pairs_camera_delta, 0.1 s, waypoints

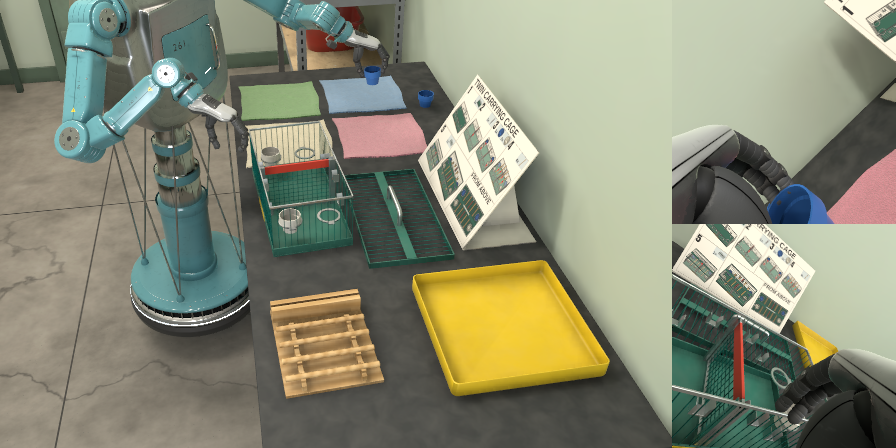R -263 -197 1668, 14 82 56, 94 8 -34, 57, tips 15 10 124, 21 83 126, 4 82 125. L 113 -467 2058, 22 77 61, -97 25 4, 46, tips 14 -14 125, 21 -75 125, 5 -74 126. Base. Camera 1855, -1 -80 -60

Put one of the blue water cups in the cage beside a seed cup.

R: position x=+0 y=+0 z=+0 rotation rx=-0.1 ry=+0.0 rz=+0.0 grip=+1 thumb thumb_x=+0 thumb_y=+0 thumb_z=+0 index index_x=+0 index_y=+0 index_z=+0 middle middle_x=+0 middle_y=+0 middle_z=+0 | L: position x=-47 y=+32 z=-54 rotation rx=-0.1 ry=-0.3 rz=+0.1 grip=-15 thumb thumb_x=+0 thumb_y=-13 thumb_z=-1 index index_x=+0 index_y=+7 index_z=-1 middle middle_x=-1 middle_y=+6 middle_z=-1 | base forward=+0 left=+0 turn_left=+0.0
